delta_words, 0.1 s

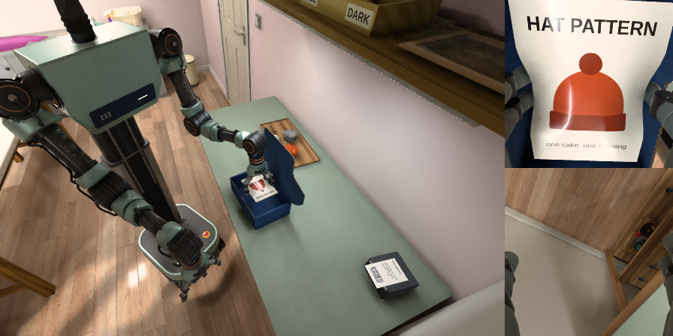R -186 825 279, 0 100 0, 61 0 79, 126, tips 0 -75 146, 12 74 147, -12 74 147. L 12 819 652, 6 99 -12, -89 0 -45, 96, tips 0 57 145, 12 -56 146, -12 -55 146. Base. Camera 925, -2 73 68, 100 2 0

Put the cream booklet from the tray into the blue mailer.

R left 1 up 1 away 1 tipaway 0 L down 36 tipaway 0 close 2t500498500i500501500m500501500 B500500500
